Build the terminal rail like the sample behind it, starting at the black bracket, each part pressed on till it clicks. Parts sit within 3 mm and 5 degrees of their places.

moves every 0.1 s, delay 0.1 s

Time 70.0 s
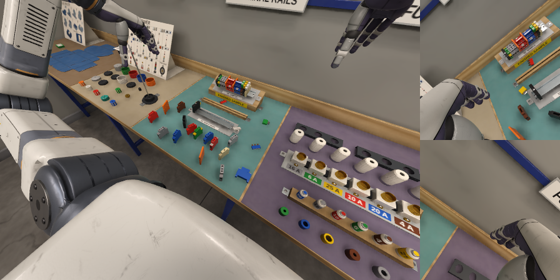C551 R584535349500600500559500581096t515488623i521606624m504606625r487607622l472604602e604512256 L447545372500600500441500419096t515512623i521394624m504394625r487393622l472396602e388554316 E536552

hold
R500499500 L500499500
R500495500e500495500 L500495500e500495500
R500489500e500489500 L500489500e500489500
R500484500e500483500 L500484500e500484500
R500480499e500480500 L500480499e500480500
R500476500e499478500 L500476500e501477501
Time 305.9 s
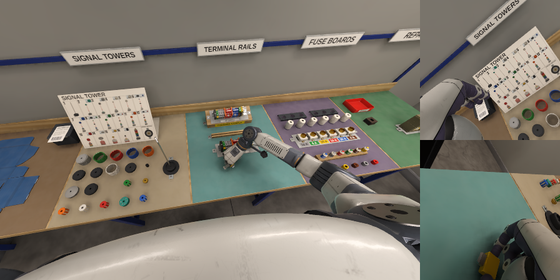C554 R529675335493599509422500437014t517527607i517566608m506545562r490543556l478542551e599608289 L364544295500600500514500401096t515512623i521394624m504394625r487393622l472396602e361553213 E491554

Rt499496500i499503500
Rt499494501i499506500
Rt499493500i499508500m500499505r500498504l501498502
Rt500497499i499508500m500498507l501497503
Rt500498499i499506500m500498507r500498507l500498505
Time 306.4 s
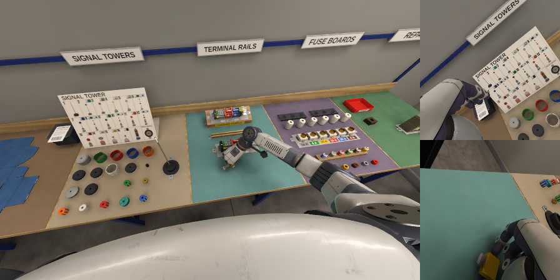C554 R529675335493599509422500437024t516520607i516574607m506544568r490541559l479539554e599608289 L364544295500600500514500401096t515512623i521394624m504394625r487393622l472396602e361553214 E491554

Rt500501500m500500506
Rt500501500i500502501m500500505r500500504l501500503
R500499500i500501501r500500502l501500502
R500490500500503501500i500500501r500500502
R500481500501509501500i500499501r500500502l500500502
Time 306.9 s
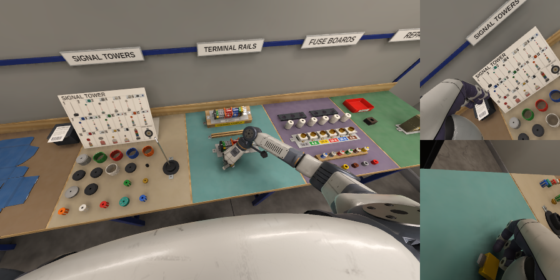C554 R529673335493599509420500440024t517520606i516576608m506543574r490540565l479539558e600608289 L364544295500600500514500401096t515512623i521394624m504394625r487393622l472396602e361553213 E491554

R500480500502520501500i500498500e521492487
R500484501503530502500i500498500
R501487500503535502500
R501490500504537501500i500499500
R500492500504537501500
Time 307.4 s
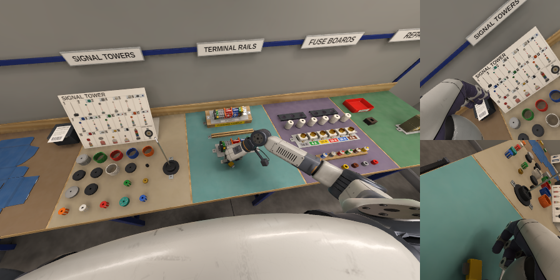C554 R530666336498599517401500487023t517521606i516574608m506543574r490540566l479539559e611605278 L364544295500600500514500401096t515512623i521394624m504394625r487393622l472396602e361553213 E491554

R499492500504537501500
R499493500504536500500e499515471
R500494500504536499500e488524468
R500495500504537499500e477531467
R500495501503537498500e467534468
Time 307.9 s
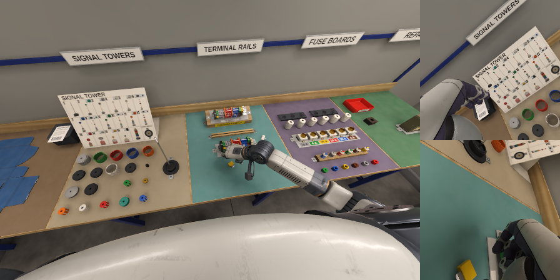C554 R530662336511597521414499551023t517521606i516574608m506543574r490540566l479539559e609614262 L364544295500600500514500401096t515512623i521394624m504394625r487393622l472396602e361553214 E491554

R500496501503538497500e458535470
R500496501503538497500
R500497500502538496500
R500498500502538496500
R499499499501537495500
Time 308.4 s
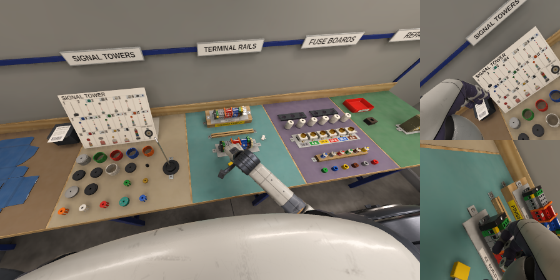C554 R531659336528595511472497596023t517521606i516574608m506543574r490540566l479539559e584629250 L364544295500600500514500401096t515512623i521394624m504394625r487393622l472396602e361553214 E491554

R499499499500537495500e449513505
R498499500500537495500e464506522
R499499501499537495500e467502528
R499500501499537496500
R498500500498537496500e454500519
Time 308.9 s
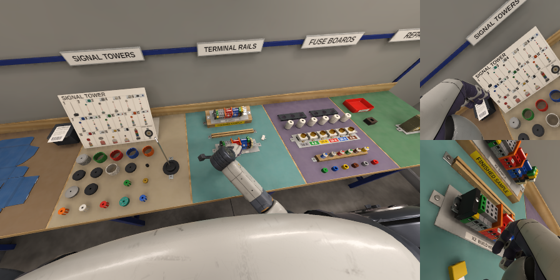C554 R531659335535593491533497594023t517521606i516574608m506543574r490540566l479539559e562633257 L364544295500600500514500401096t515512623i521394624m504394625r487393622l472396602e361553213 E491554

R498501499497536496500
R499502500497534496500
R499505500498527497500e463495509
R499508500498518498500e469495502
R499506499499509499500e482497500
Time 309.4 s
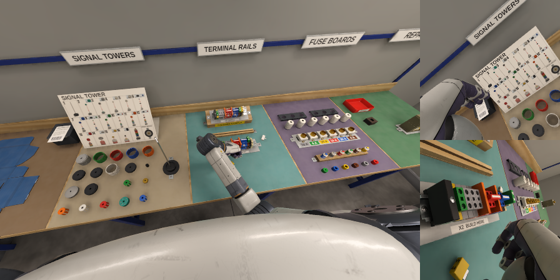C554 R531661334529591469578497563023t517521606i516574608m506543574r490540566l479539559e542631263 L364544295500600500514500401096t515512623i521394624m504394625r487393622l472396602e361553213 E491554

hold
hold
hold
R501514500496499497500e505500505
R501527499493498495500e509499510
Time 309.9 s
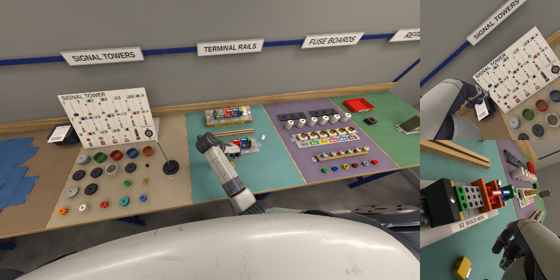C554 R531663334530589467578497563023t517521606i516574608m506543574r490540566l479539559e541631265 L364544295500600500514500401096t515512623i521394624m504394625r487393622l472396602e361553214 E491554

R501528499495498496500e510499510
R501522500e510499508
R500517500499500500500e508500506
R500513500e505500505
R500507500
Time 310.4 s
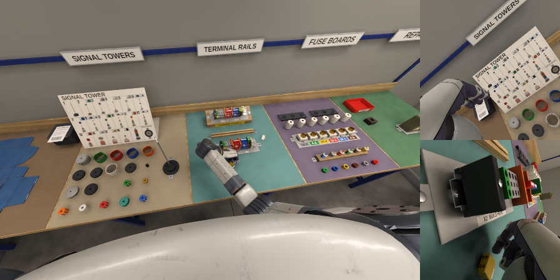C554 R531675334534586463577497564023t516521606i516574608m506543574r490540566l479539559e545630269 L364544295500600500514500401096t515512623i521394624m504394625r487393622l472396602e361553214 E491554

hold
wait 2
Rt501505501i501495500
Rt501505500
Ri501495500
Ri500495500
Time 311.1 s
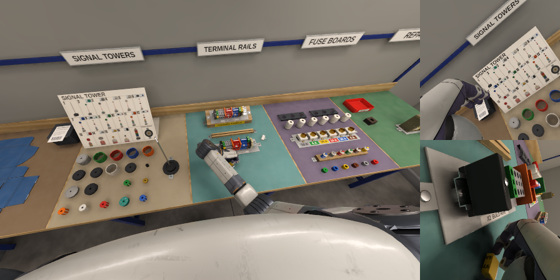C554 R531675334534587463577497564017t516525606i517569608m506543574r490540566l479539559e545630269 L364544295500600500514500401096t515512623i521394624m504394625r487393622l472396602e361553214 E491554

Ri501495500
Rt500497500i500495500
Rt500498500i500499500
Rt500502499i500499499m500500499r500500499l500500499
Rt501506499i501496498m500500497r500500497l501500497
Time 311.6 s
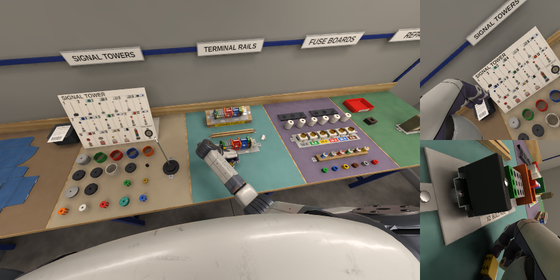C554 R531675334534587463577497564016t516523606i517565607m506543574r490540566l479539559e545630269 L364544295500600500514500401096t515512623i521394624m504394625r487393622l472396602e361553214 E491554

hold
Rm500500497r500500497l501501497
R500501500i501495499m500500497r500500497l501501497
R500497500m500500497
R500489500m500500497r500500497l500500498
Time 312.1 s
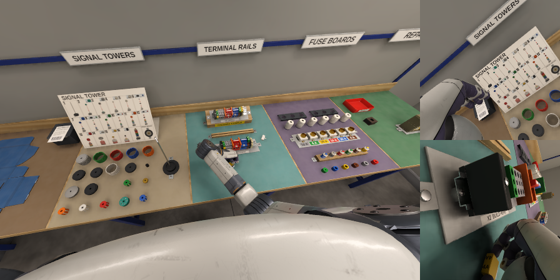C554 R531674334534587463577497564013t517527606i518566608m506543569r490540561l479540554e545630269 L364544295500600500514500401096t515512623i521394624m504394625r487393622l472396602e361553214 E491554

R502479502502498502500t500502499i500495498m500500497l500500498e499501494
R504471503505495504500t500500499i500497499m500500497r500501498l500501499
R506469504508493507500m500501499l500501500
R509473506510491510500m500501501r499501500
R511478508511490511500t499501500r499500501l500500501
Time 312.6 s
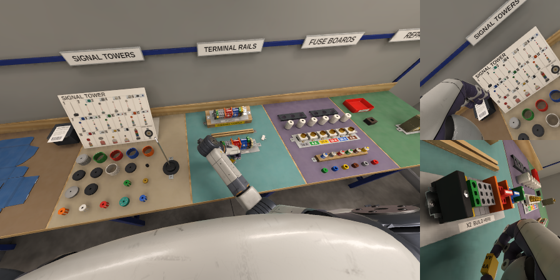C554 R533662336529592473572497570014t517526606i517566608m506544566r490541559l479541553e551632264 L364544295500600500514500401096t515512623i521394624m504394625r487393622l472396602e361553214 E491554

R511482509510490511500
R512485510509490512500e530502491
R513487511509489513500e534500492
R513488511509489513500e537498492
R513489511509490513500e535496491
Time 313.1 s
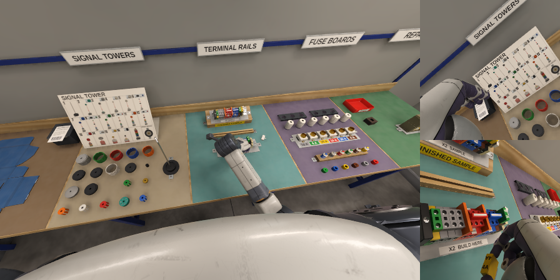C554 R538654342511599495557498582014t517526607i518565608m506544567r490541560l478541554e567632259 L364544295500600500514500401096t515512623i521394624m504394625r487393622l472396602e361553213 E491554

R513491512508490514500t500501499m500499501r500500501l501500501e532496489
R514492512507489514500
R514492512507489514500
R513493512507490515500
R513494512506490515500
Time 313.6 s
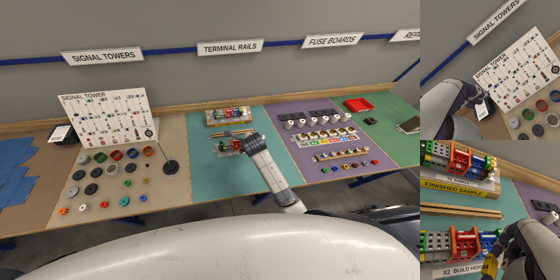C554 R544649348485599508540498592013t517526606i518565608m506543568r490541561l479540555e582630253 L364544295500600500514500401096t515512623i521394624m504394625r487393622l472396602e361553213 E491554

R514495512505490515500r500500499
R514497511505490515500m500501499l500500499
R513497511504490516500
R512498512503489516500m500501500
R512498512503489516500m500500501
